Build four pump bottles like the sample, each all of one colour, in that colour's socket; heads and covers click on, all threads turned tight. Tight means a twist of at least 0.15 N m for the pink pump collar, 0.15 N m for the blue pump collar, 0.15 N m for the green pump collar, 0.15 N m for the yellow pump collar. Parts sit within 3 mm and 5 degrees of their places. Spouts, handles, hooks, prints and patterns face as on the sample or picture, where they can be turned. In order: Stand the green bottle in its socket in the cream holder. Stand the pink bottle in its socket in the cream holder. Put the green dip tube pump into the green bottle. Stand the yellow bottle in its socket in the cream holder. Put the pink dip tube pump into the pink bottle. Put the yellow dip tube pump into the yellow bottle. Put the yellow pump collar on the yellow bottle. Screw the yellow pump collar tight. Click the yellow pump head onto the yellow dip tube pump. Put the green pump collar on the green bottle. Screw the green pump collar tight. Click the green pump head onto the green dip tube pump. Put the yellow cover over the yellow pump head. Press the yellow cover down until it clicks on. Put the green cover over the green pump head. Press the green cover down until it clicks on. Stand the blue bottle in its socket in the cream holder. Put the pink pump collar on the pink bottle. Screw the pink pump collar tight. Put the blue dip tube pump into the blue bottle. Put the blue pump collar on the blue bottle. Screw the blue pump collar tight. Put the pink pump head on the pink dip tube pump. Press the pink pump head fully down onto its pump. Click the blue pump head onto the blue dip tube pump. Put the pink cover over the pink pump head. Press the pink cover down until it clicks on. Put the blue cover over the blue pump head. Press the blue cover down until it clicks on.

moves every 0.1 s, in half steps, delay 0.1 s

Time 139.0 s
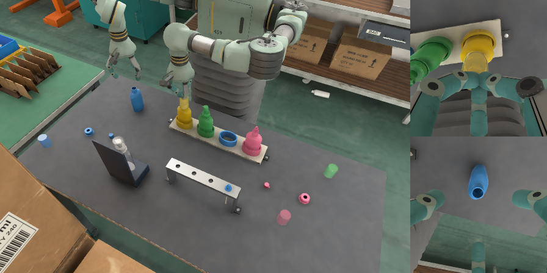C552 R428665459500600500421500562082t500451646i542525646m457524646e395603521 L481670434500600500401500510000t500507644i505497644m494497644e542605399

L503468502t500542504i540477504m460476504
L503466502t500543502i541476503m460476503
L503474502
hold
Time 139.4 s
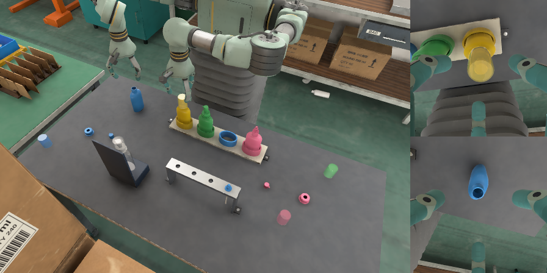C552 R428665459500600500421500562082t500451646i542525646m457524646e395603521 L482666434500600500401500510081t500550647i542476648m458476648e542602399

hold
hold
hold
B500501500
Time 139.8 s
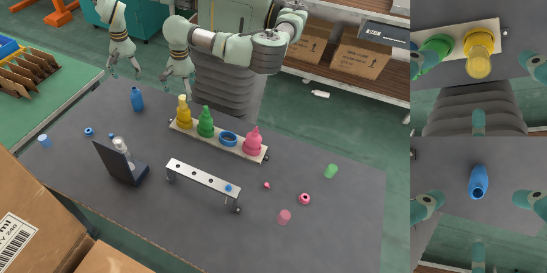C552 R428665459500600500421500562082t500451646i542525646m457524646e395603521 L482665434500600500401500510096t500556647i549472647m452472646e542601399

B499510499
B499524498
B498536497
B498537497
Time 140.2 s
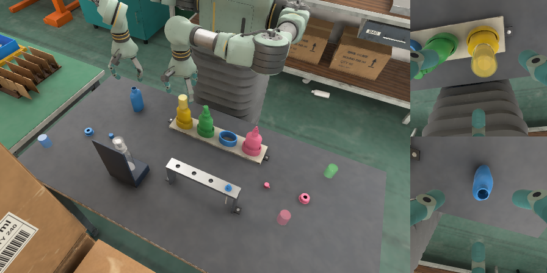C552 R432665458501600500422501562082t500451646i542525646m457524646e399603519 L485665433501600500401501511096t500556647i549472647m451472646e546601398

B498527498
hold
hold
L475500514
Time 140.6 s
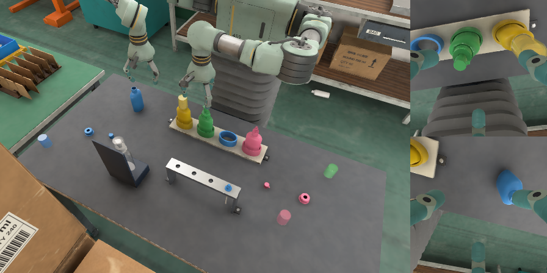C552 R445664453499600500422499562082t500451646i542525646m457524646e409603516 L498665427499600501401499511096t500556647i549472647m451472646e556601393

hold
hold
hold
R518492496
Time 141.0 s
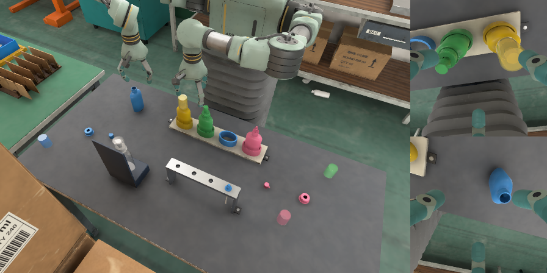C552 R441665454500600500422500563082t500451646i542525646m457524646e408603516 L494665429500600500401500511096t500556647i549472647m451472646e555601393

hold
hold
hold
hold
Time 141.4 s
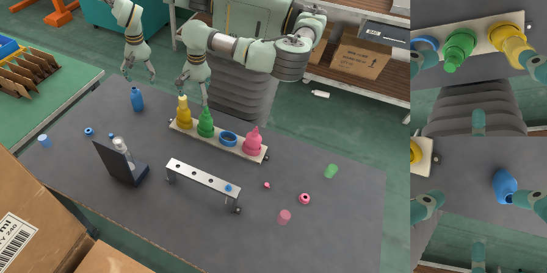C552 R442665454500600500422500563082t500451646i542525646m457524646e409603516 L495665428500600500401500511096t500556647i549472647m451472646e555601394

hold
R500502503502498501500 L515490493
R490510507502494501500 L525484486
R470524518500486500500 L548484471
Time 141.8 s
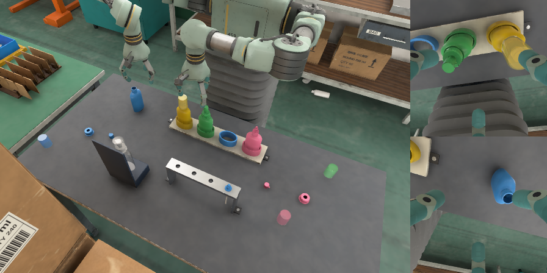C552 R441665455500600500422500562082t500451646i542525646m457524646e409603516 L495664428500600500401500511096t500556647i549472647m451472646e556601393

R454534526500476500500 L570490455
R449540530500472500500 L599500436
R451538526499474502500 L619508421
R466528520499482502500 L632516410
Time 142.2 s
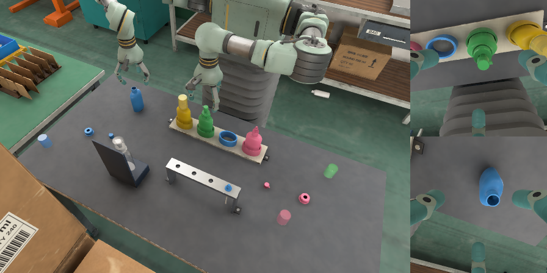C552 R433672459500600500414500551082t500451646i542525646m457524646e408606523 L507663420500600500401500511096t500556647i549472647m451472646e567599389

R478518514499488502500 L636522408
R489508509 L638524412500500500500
L639524418
L641524425
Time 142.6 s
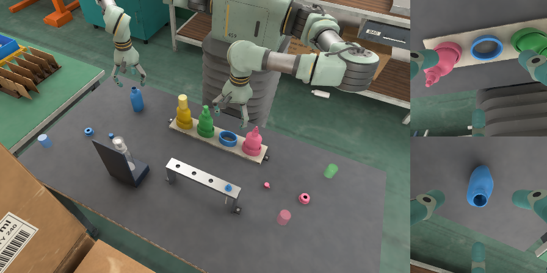C552 R429675461500600500411500545082t500451646i542525646m457524646e408609528 L531667403500600500401500511096t500556647i549472647m451472646e595602384

L643524429
L647526434
L650526441
L652526447
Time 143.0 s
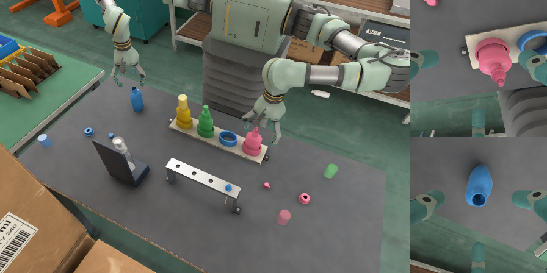C552 R429675461500600500411500545082t500451646i542525646m457524646e408609528 L555672391499600500401499511096t500556647i549472647m451472646e622605388

L655526454
L657524461
L658526466
R502498501 L657528471
